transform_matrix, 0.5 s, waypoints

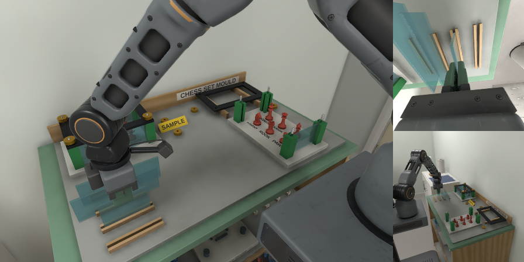R 384 378 90, 1 1 -100, -100 0 -1, 4. Base. Camera 11 418 495, 70 -41 -58, -52 -85 -1
matrix: 0.001 -1.000 0.006 0.384 -1.000 -0.001 0.008 0.378 -0.008 -0.006 -1.000 0.090; gripper: 0.004
base: 0.000 0.000 0.000

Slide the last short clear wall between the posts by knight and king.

matrix: 0.006 -1.000 0.006 0.398 -1.000 -0.006 -0.002 0.331 0.002 -0.006 -1.000 0.183; gripper: 0.000
